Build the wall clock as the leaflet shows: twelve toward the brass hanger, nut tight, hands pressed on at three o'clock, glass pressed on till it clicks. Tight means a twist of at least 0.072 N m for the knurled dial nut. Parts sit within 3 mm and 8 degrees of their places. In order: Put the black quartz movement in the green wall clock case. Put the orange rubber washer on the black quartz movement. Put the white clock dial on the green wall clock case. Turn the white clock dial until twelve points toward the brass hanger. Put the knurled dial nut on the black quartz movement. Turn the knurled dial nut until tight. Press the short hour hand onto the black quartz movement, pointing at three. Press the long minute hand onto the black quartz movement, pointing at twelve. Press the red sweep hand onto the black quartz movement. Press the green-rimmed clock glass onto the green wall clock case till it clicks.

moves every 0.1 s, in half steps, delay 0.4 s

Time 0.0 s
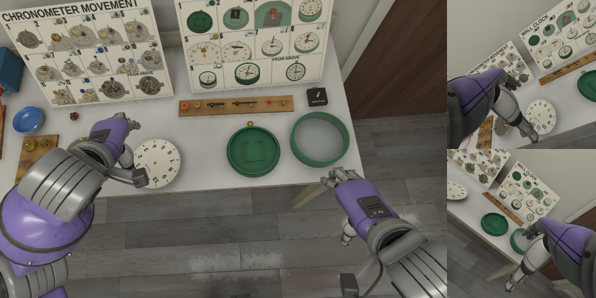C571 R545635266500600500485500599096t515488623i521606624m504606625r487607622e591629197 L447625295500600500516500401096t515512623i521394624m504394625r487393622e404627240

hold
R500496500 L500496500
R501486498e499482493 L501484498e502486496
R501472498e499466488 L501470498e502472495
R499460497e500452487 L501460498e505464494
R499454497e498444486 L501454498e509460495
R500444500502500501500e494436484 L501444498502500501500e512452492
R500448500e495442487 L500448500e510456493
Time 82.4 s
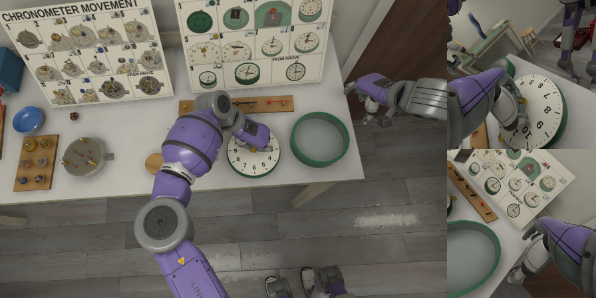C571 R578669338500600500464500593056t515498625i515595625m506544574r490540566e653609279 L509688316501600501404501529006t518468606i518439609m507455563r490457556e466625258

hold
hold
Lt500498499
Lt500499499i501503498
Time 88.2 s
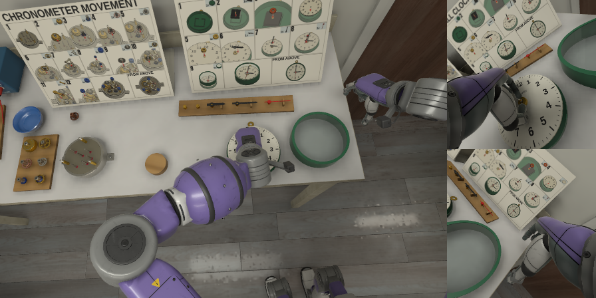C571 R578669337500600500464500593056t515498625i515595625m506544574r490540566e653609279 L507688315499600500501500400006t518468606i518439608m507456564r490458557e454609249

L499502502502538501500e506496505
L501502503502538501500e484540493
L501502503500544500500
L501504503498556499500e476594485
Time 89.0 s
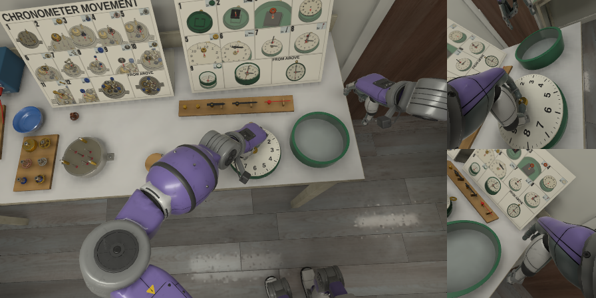C571 R578669337500600500464500593056t515498625i515595625m506544574r490540566e653609279 L508688315499600500425500434006t518468606i518439608m507455563r490457556e453605246

L502504496497608501500
L502504496498598499500e585512565
L499504497498556499500
hold
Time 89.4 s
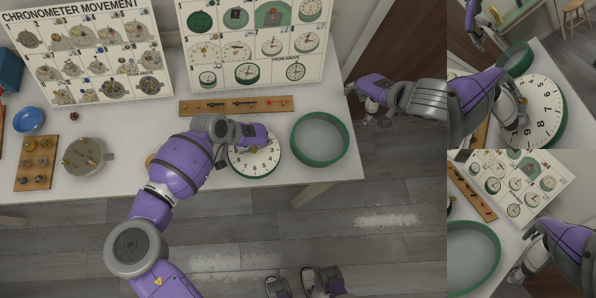C571 R578669337500600500464500593056t515498625i515595625m506544574r490540566e653609279 L509688315500600501401500485006t518468606i518439608m507455563r490457556e454622248

hold
hold
L500500500500500500500t499497498m500500499r500499500
hold
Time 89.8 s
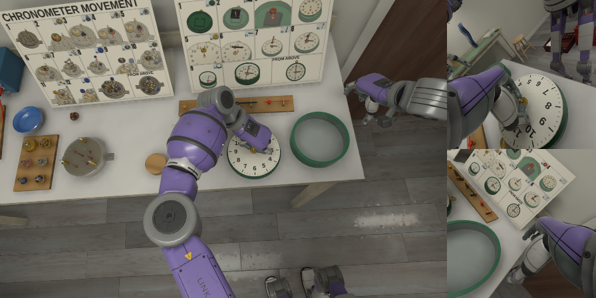C571 R578669337500600500464500593056t515498625i515595625m506544574r490540566e653609279 L509688315501600501408501540006t518468606i518439608m507455563r490457556e469625260

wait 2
Lt499497498i501506497
L498502499t500499499i501502499
L496504498499500502500t500501500i500499500
Lt500502500
Lt500503500i499498500
Lt500503500i499497500
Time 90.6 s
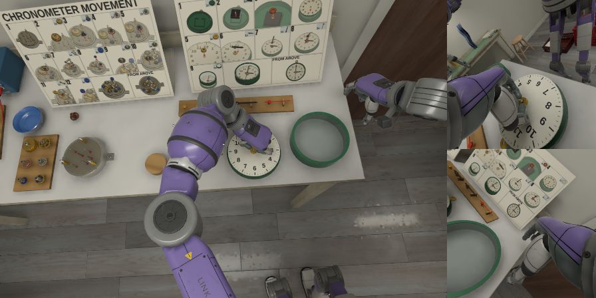C571 R578669337500600500464500593056t515498625i515595625m506544574r490540566e653609279 L509688315501600501408501540006t518468606i518439608m507455562r490457556e469625260

Lt500505500i499494500m500500502r500501502
Li499494500m500501506r500501505
Li500497500m500501508r500501505
Lm500501507r500501505
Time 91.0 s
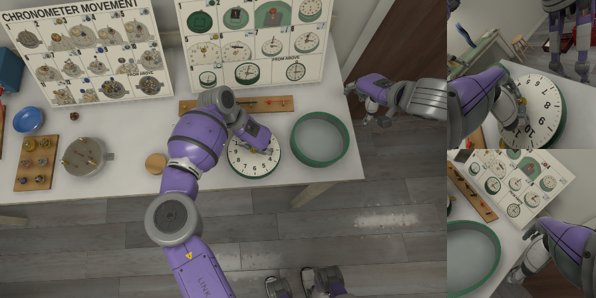C571 R578669337500600500464500593056t515498625i515595625m506544574r490540566e653609279 L509688315500600500408500540009t518470606i518437608m507455562r490457556e469625260

L500500500500492500500m500500506r500501505
L498498499500458500500r500501504
L497496497500424500500t499499501r500501503e429490448
L497496497500408500500r500501502
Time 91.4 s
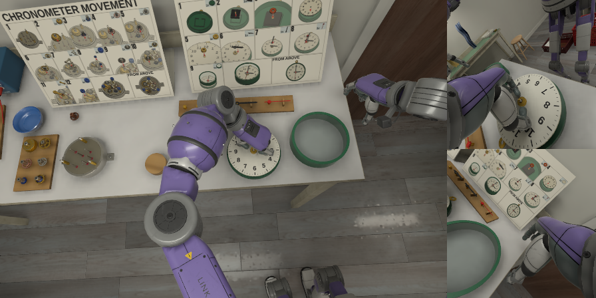C571 R578669337500600500464500593056t515498625i515595625m506544574r490540566e653609279 L509688315500600500408500540016t518475606i517431608m507456569r490458560e469625260

L498498499501402498500e432474438
L500500500501408498500
L500498500501418498500e467456467
L498498499501428498500
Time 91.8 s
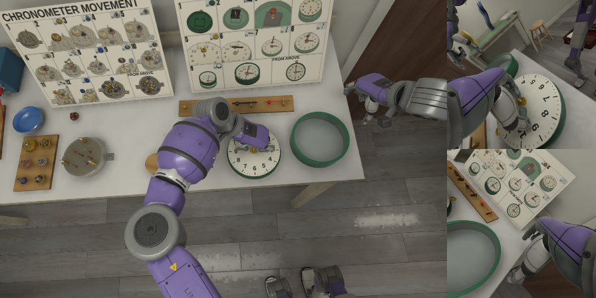C571 R578669337500600500464500593056t515498625i515595625m506544574r490540566e653609279 L508688315499600500400499504015t517474606i517432608m507456574r490459565e462625254

L498498499501436498500e492446490
L499500497501440498500e496464494
L502500496501440498500e492506490
L500502496498432499500
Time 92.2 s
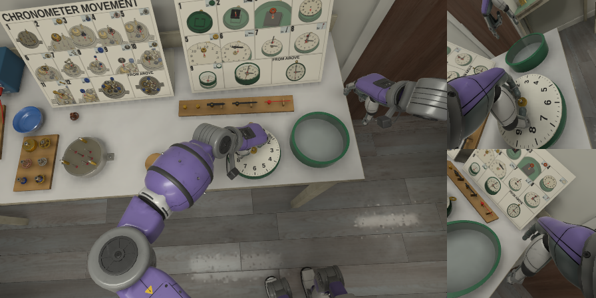C571 R578669337500600500464500593056t515498625i515595625m506544574r490540566e653609279 L508688315499600500418499443015t517474607i517432608m507456574r490460566e451618244

L497500501500422500500
L498496504502412501500
L498500499502406501500
L498500499502404501500
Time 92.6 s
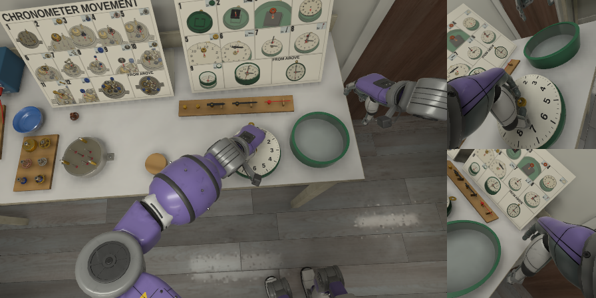C571 R578669337500600500464500593056t515498625i515595625m506544574r490540566e653609279 L508688314500600499451499413015t517474607i517432608m507456574r490460566e449612242

L498500499500402500500e551520552
L501500498499402502500
L501500498499400502500e568520557
L502502496497400501500
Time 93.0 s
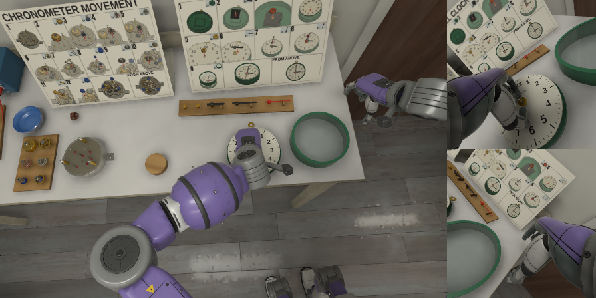C571 R578669337500600500464500593056t515498625i515595625m506544574r490540566e653609279 L507688314500600500515500401015t517474607i517432608m507456574r490460566e451618245

L502502496497400501500e571520546
L504504495497402501500e574492545
L503504497497402501500i500501500e578464546
L503502499497430501500t500496500i500505500e556466532
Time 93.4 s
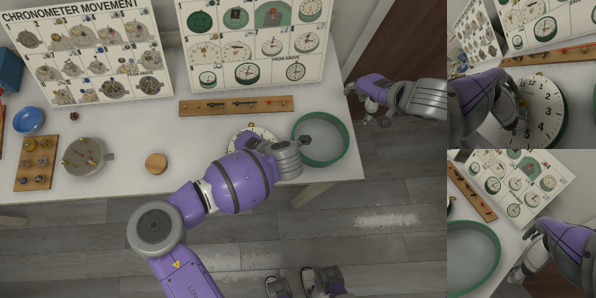C571 R578669337500600500464500593056t515498625i515595625m506544574r490540566e653609279 L507688314501600501577500436015t517474607i517432608m507456574r490460566e462623255

L502500501499470502500
Lt501496500i501505500
L499500497t500501500i500505500
Lt500502499i501505500
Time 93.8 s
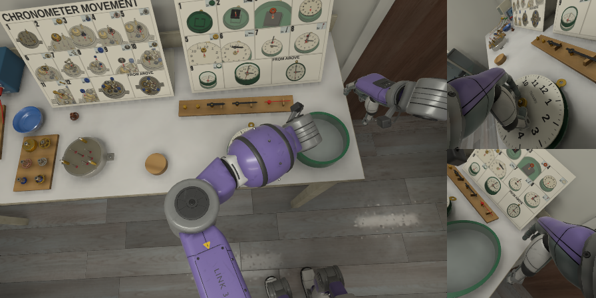C571 R578669337500600500464500593056t515498625i515595625m506544574r490540566e653609279 L508688313500600500600500501014t517474607i517432608m507456574r490460566e478622265

Li501505500
Li501505500
L500500500t500498499i500502499
Lt500495499i500503498m500500498r500500498
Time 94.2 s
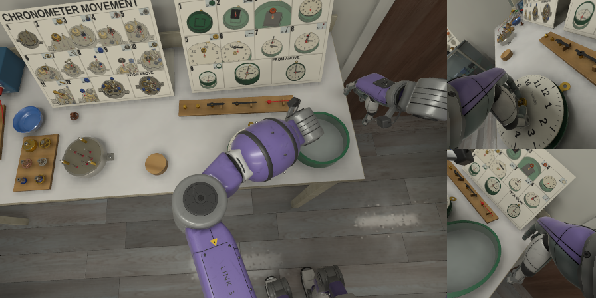C571 R578669337500600500464500593056t515498625i515595625m506544574r490540566e653609279 L508688313500600500600500507009t517472607i518439608m507456574r490460566e481620267

Lt501492497i501504496m500500497r500500497
L499500502500532500500t501494498
L497500503500576500500t500494497i501508496m500500497r500500497e454474479
L495500502500602500500t500495498m500500497r500500497
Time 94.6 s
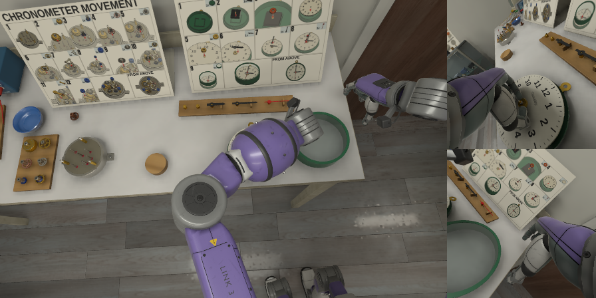C571 R578669337500600500464500593056t515498625i515595625m506544574r490540566e653609279 L508688313500600500600500507008t517473606i518442608m507456574r490460566e481620267

L497502503500608500500m500500497e431466462
L498502504500610500500i502508496m500500497r500500497
L499502502500610500500e427476447
L499502502500610500500m500500497r500499497
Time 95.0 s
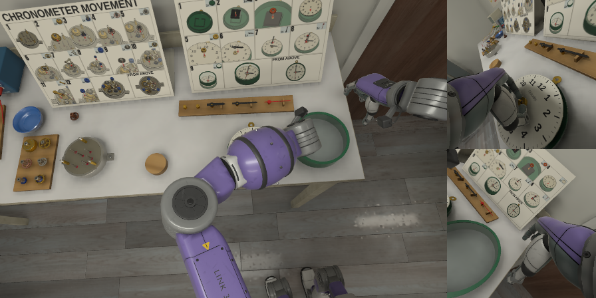C571 R578669337500600500464500593056t515498625i515595625m506544574r490540566e653609279 L508688313500600500596500472006t518469607i518440608m507456570r490460562e476618265

L502502501500610500500e439482441
L502502501500606500500m500500497r500499498
L503504499498602499500e475470469
L503504499499588497500e493454486
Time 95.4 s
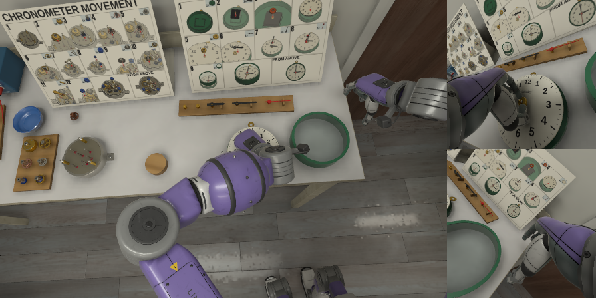C571 R578669337500600500464500593056t515498625i515595625m506544574r490540566e653609279 L507688314499600500546500411006t518469607i519440609m507456566r490460559e462612256

L503502499501562498500m500499499r500499499
L501502498501548498500
L500502500500540500500e513478510
L498502504500540500500e497514501
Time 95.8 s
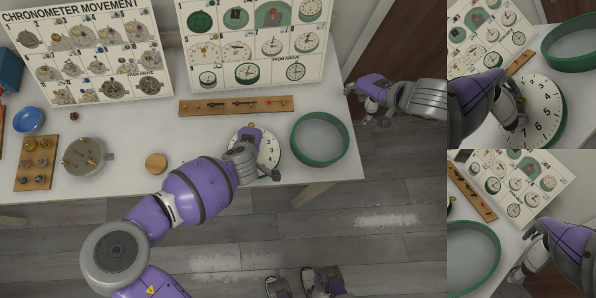C571 R578669337500600500464500593056t515498625i515595625m506544574r490540566e653609279 L508688314499600500472499404006t518468606i519439608m507456563r490459557e452607246

L500502504500542500500e477558487
L499502502500552500500e475588487
L499502502500562500500e485594489
L500502500500568500500e502588501
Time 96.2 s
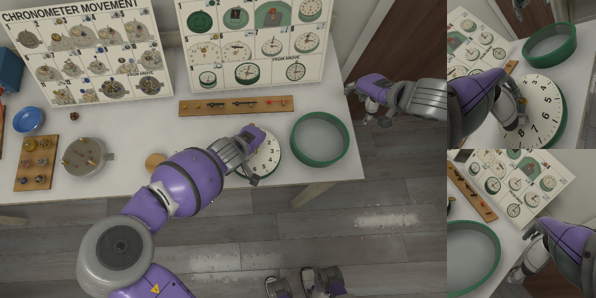C571 R578668337500600500464500593056t515498625i515595625m506544574r490540566e653608279 L508688314499600500440499420006t518468606i519439609m507455563r490458556e455599247

L500504500500582500500
L500504500500598500500
L501504498500608500500e574526564
L501504498500604500500
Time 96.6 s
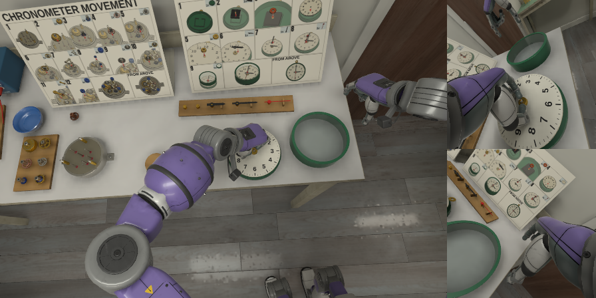C571 R578669337500600500464500593056t515498625i515595625m506544574r490540566e653609279 L508688315500600500413500450006t518468607i519439609m507455563r490458556e451614245

L499504497500570500500
L498504499499528502500
hold
hold
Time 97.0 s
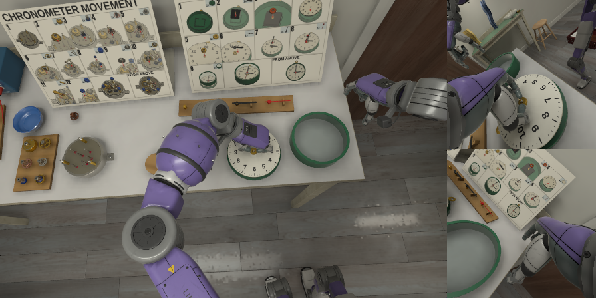C571 R578669337500600500464500593056t515498625i515595625m506544574r490540566e653609279 L509688315501600500402500519006t518468606i519439609m507455563r490458556e460625254

Lt499497498i500507496r500499500
Lt500499500i500503499r500499500
Lt500501500i501500500r500501500
L497502501i501499500r500501500
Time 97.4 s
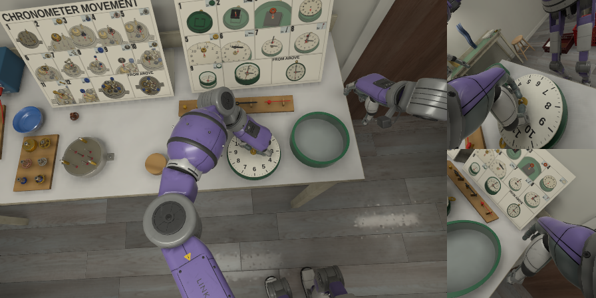C571 R578669337500600500464500593056t515498625i515595625m506544574r490540566e653609279 L509688314501600500408501540006t518468606i519439609m507455563r490458556e469626259

Lt500503500i500498500
Lt500503501i500497500
Lt500505500i500494500m500500501r500500501
Li499493499m500501505r500501505
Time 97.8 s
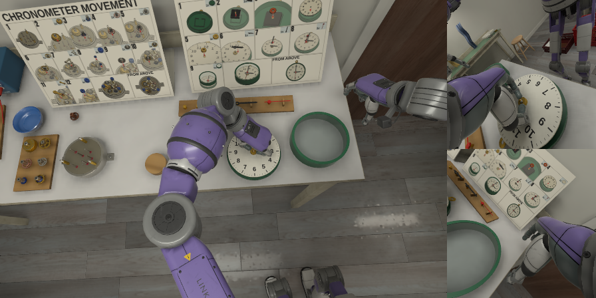C571 R578669337500600500464500593056t515498625i515595625m506544574r490540566e653609279 L509688314501600500408501540007t518469606i519439609m507455563r490458556e469626259

Li499496499m500501506r500501506
Li499499499m500500506r500501505
L500500500500496500500m499500506r500501505
L499498497500460500500m499500505r500501504
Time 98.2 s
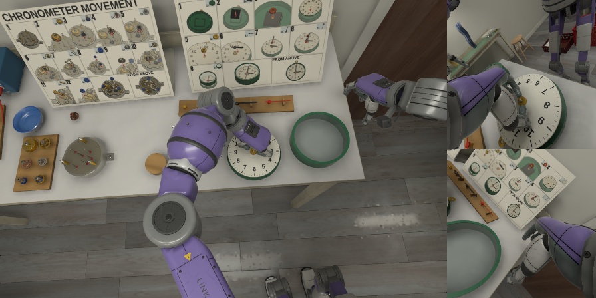C571 R578669337500600500464500593056t515498625i515595625m506544574r490540566e653609279 L509688314500600500408500540014t518473607i519434609m507455563r490458556e469626259

L497496497500420500500t499500500e425486444
L495496498500398500500m500500502
L496496498501396498500r500500501e431470435
L498498499502406496500i500501500e451458453
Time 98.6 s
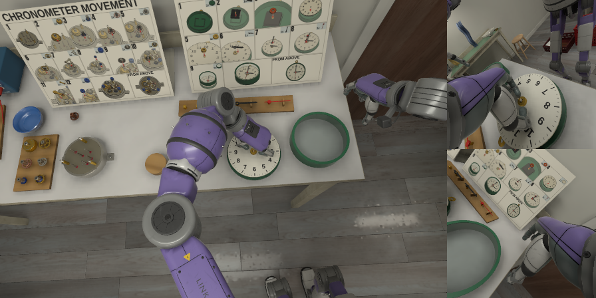C571 R578669337500600500464500593056t515498625i515595625m506544574r490540566e653609279 L509688315500600500406500535016t518475606i518431608m506456571r490460564e468626259

L498498499501424498500
L498500499501430498500
L498498499501436498500
L501498498501440498500e496474494
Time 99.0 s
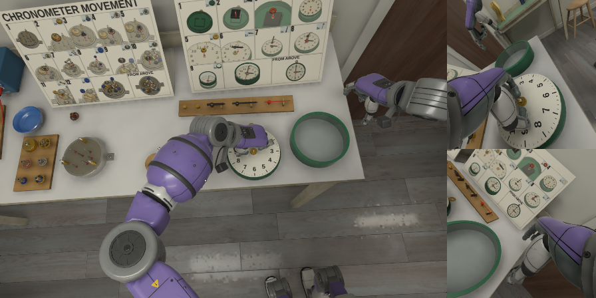C571 R578669337500600500464500593056t515498625i515595625m506544574r490540566e653609279 L508688314499600500406499465016t517475606i518431608m506456574r490460566e453621247

L502500496500442500500e492510490
L501502498500438500500e492544490
L497502501500422500500e498562495
L497500501500404500500
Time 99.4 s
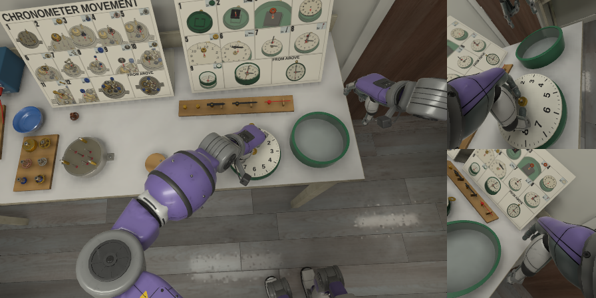C571 R578669337500600500464500593056t515498625i515595625m506544574r490540566e653609279 L508688314500600500435500424015t517475606i518432608m506456574r490460566e449611243

L497500501502392501500
L500502500502398501500t501497500i500503500
L501502498502434501500t501495500i500505500e533516535
Li500505500
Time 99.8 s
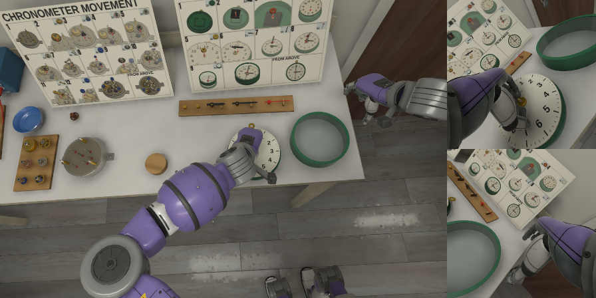C571 R578668337500600500464500593056t515498625i515595625m506544574r490540566e653609279 L507688313500600499482499402015t517475606i518432608m506456574r490460566e448618241

Lt500497500i500505500
L500502500t500498500i501505500
Lt500501500i501505500
Lt500502500i500501500
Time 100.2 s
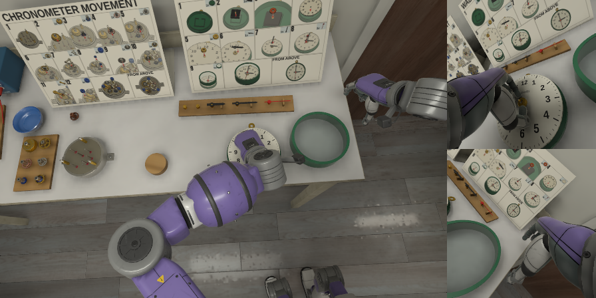C571 R578669338500600500464500593056t515498625i515595625m506544574r490540566e653609279 L507688313500600501539501408010t518471606i518435608m506456574r490460566e455625248

Lt500499499i500502498r500500499
L500502500500506500500t500496499i500503498m500500497r500500497
L500502500500540500500t500497499
L501502503500572500500t500497499i500504499m500500497r500500497e466482465
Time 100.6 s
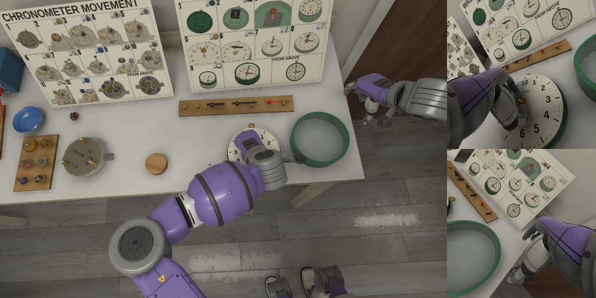C571 R578669337500600500464500593056t515498625i515595625m506544574r490540566e653609279 L507688313500600500539501408007t518470606i518440608m506456574r490460566e455625248

L499502502500558500500i501505498m500500497r500500497
Lm500500497r500499498
Lm500500497r500499498
hold
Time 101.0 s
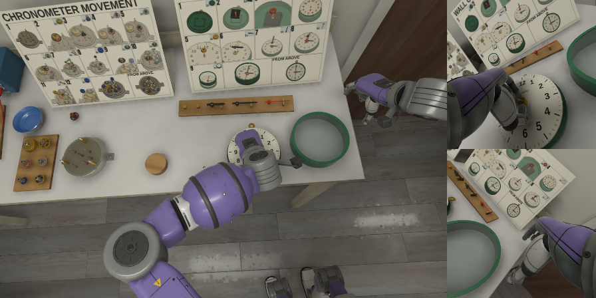C571 R578669337500600500464500593056t515498625i515595625m506544574r490540566e653609279 L507688314500600500521500402006t518469606i518439608m506456571r490460563e453624247

L500502500500504500500
L500504500500520500500
L500506500500538500500m500500501
L500506500500548500500r500500501
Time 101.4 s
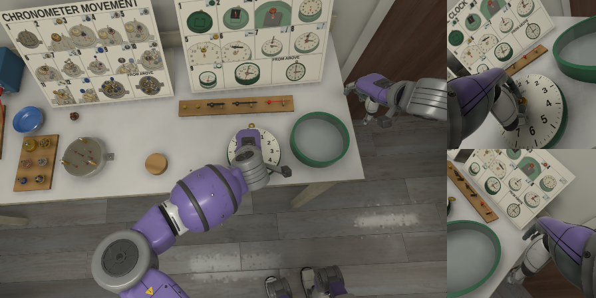C571 R578669337500600500464500593056t515498625i515595625m506544574r490540566e653609279 L507688314500600500503500400006t518469606i518439608m506456568r490459561e450622243

L500506500498550499500
L500508500498550499500
L500508500500550500500t499497498i501507497m500500499r500500499
L500508500500550500500
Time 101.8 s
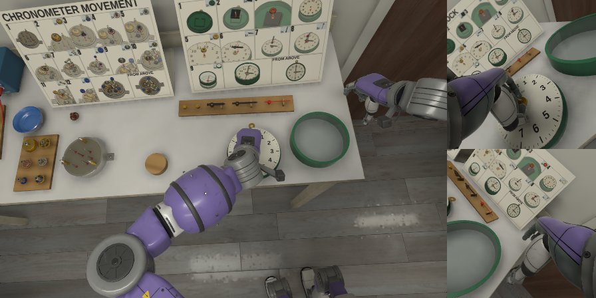C571 R578669337500600500464500593056t515498625i515595625m506544574r490540566e653609279 L508688314500600501484501401006t518469606i518439608m506456568r490459560e449621241

L500508500500546500500t500496498i502508496m500500498r500499498
L500508500500530500500
Lt500495498i502510496m500499498r500499498
hold
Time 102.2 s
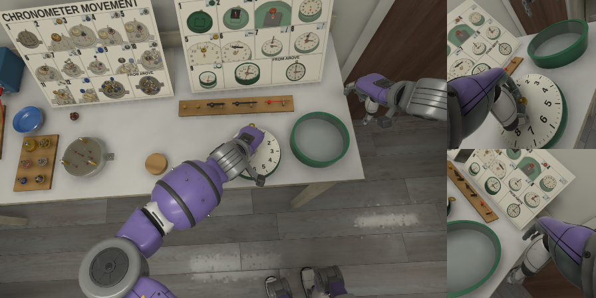C571 R578669337500600500464500593056t515498625i515595625m506544574r490540566e653609279 L508688314500600500450500414006t518468606i518439608m506456568r490459560e447618240

Lt499493497i501511495m500499498r500499498
L499508497499504502500
L501508498497520503500
L501508498497536503500
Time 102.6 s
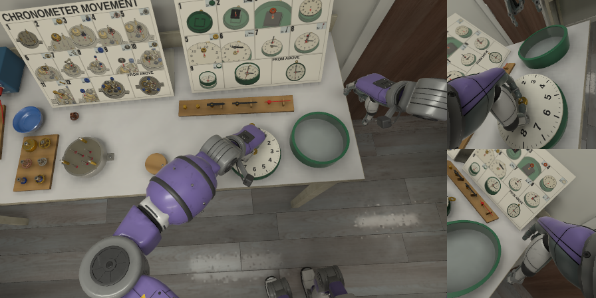C571 R578669337500600500464500593056t515498625i515595625m506544574r490540566e653609279 L508688314501600501435501424006t519468606i518439608m506456566r490458558e448618241

L501510498497544501500
L501510498499544502500m500500499r500500499
L499510497500530500500
hold
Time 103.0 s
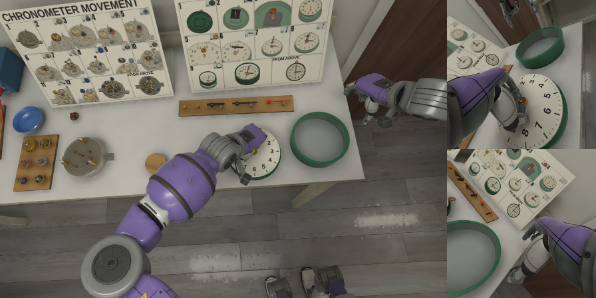C571 R578669337500600500464500593056t515498625i515595625m506544574r490540566e653609279 L508688314500600500428500430006t518468606i518439608m506455564r490457557e448618241

hold
hold
L499510497497510501500
L499510497497524501500
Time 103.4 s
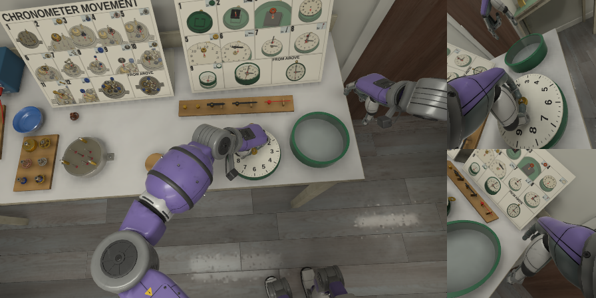C571 R578669337500600500464500593056t515498625i515595625m506544574r490540566e653609279 L508688315500600500413500450006t519468606i518439608m506455563r490457556e450622243

L500510496497534501500
L500508496497540501500
L500508496499532502500
L500508496499516502500
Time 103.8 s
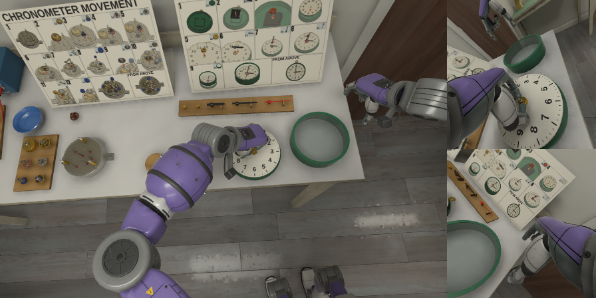C571 R578669337500600500464500593056t515498625i515595625m506544574r490540566e653609279 L508688315500600500411500455006t519468606i518439608m506455563r490457556e450622244

hold
hold
L500508496498502499500
L500510496498514499500t497494497i502511495
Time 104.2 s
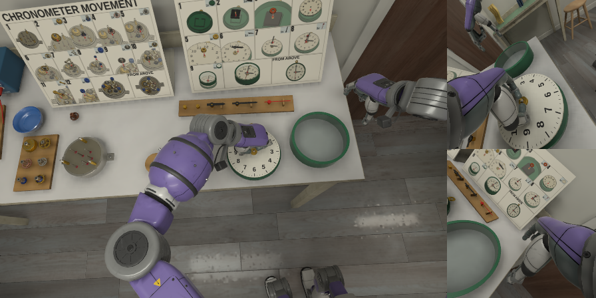C571 R578669338500600500464500593056t515498625i515595625m506544574r490540566e653609279 L508688315499600500403499476006t519468606i518439608m506455563r490457556e454625247

L500510496498524499500
L500508496500530500500
L500508496499530502500
L500508496497520501500
